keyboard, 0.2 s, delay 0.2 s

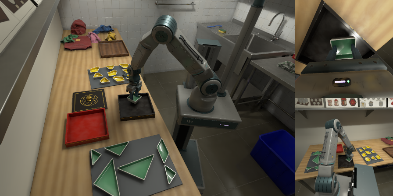R -45 752 894, 1 100 1, 55 -1 83, 46. Base. Camera 802, 4 64 76, 100 -6 0

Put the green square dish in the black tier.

> f7 z5
